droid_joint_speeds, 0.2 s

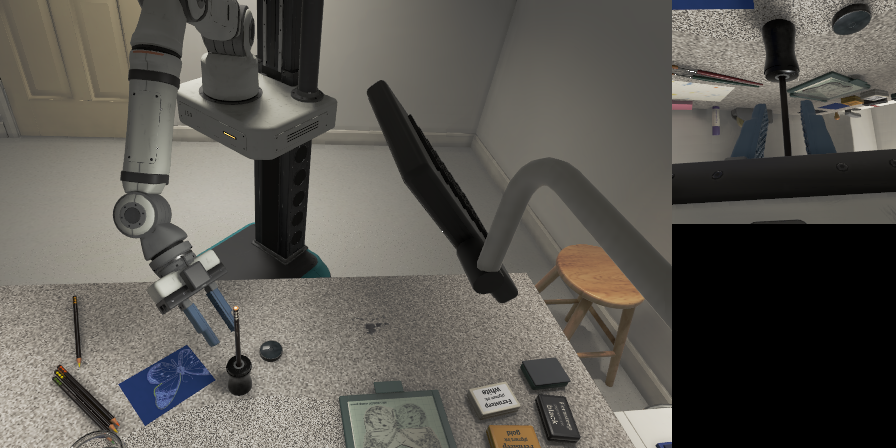R joints -35 60 85 92 39 47, 563 521 863, 2 78 -62, -100 3 1, 30. Torso joints 543. Camera 869 914 1481, -66 -43 -62, -61 79 10

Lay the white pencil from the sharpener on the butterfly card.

[-0.10, 0.09, -0.20, -0.06, -0.06, 0.18, 0.76, 0.000]
